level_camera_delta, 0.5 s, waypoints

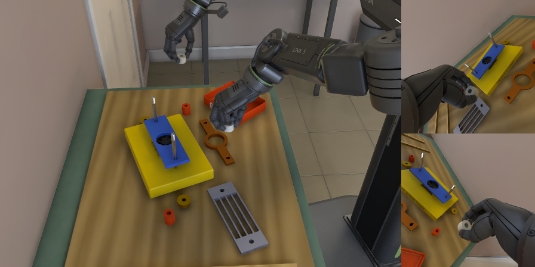R -68 569 957, 0 100 0, -88 0 -47, 16, tips 12 24 104, 20 53 106, 5 53 104, -8 35 48, -18 34 43. L 46 578 685, 0 100 0, 99 0 12, 16, tips 13 -26 104, 20 -55 105, 5 -54 105, -8 -34 48, -18 -35 43. Base. Camera 757, -2 66 75, 100 3 0

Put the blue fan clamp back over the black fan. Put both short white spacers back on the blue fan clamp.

R442493382500485500486t502511497i499493498m500496498r500501499l500501499 L388485498500498500485t501487496i499506499m500505498r500499499l500500500 B500500500
